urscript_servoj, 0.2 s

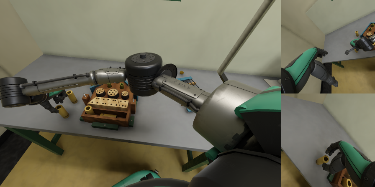R joints 84 -5 -92 71 43 -86 93, 532 132 86, 0 0 -100, 97 -24 0, 36, tips 15 22 124, 24 73 125, 6 73 125, -10 40 65, -21 39 59. L joints 108 85 -62 117 94 -91 24, 410 331 396, 0 0 -100, -99 16 0, 96, tips 15 12 123, 21 -106 124, 4 -106 125, -13 -107 122, -28 -104 102. Torso joints 271. Base. Head -28 43. Camera 115 -38 503, 58 -34 -74, -46 -88 5
servoj([1.4741, -0.0808, -1.6100, 1.2394, 0.7483, -1.5036, 1.6257]) # right
rq_move(160) # right
set_thumb([0.015, 0.022, 0.124]) # right
set_index([0.024, 0.073, 0.125]) # right
set_middle([0.006, 0.073, 0.125]) # right
set_ring([-0.010, 0.040, 0.065]) # right
set_little([-0.021, 0.039, 0.059]) # right
servoj([1.8848, 1.4762, -1.0855, 2.0391, 1.6485, -1.5921, 0.4269]) # left
rq_move(0) # left
set_thumb([0.015, 0.012, 0.123]) # left
set_index([0.021, -0.106, 0.124]) # left
set_middle([0.004, -0.106, 0.125]) # left
set_ring([-0.013, -0.107, 0.122]) # left
set_little([-0.028, -0.104, 0.102]) # left
set_torso([0.271])
set_base([0.000, 0.000, 0.0000])
set_head([-0.4859, 0.7499])

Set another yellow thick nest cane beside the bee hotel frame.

servoj([1.4584, -0.0807, -1.6195, 1.2342, 0.7359, -1.4915, 1.6333]) # right
set_thumb([0.015, 0.021, 0.125]) # right
set_middle([0.006, 0.072, 0.125]) # right
set_little([-0.022, 0.039, 0.060]) # right
set_base([0.000, 0.000, -0.0001])
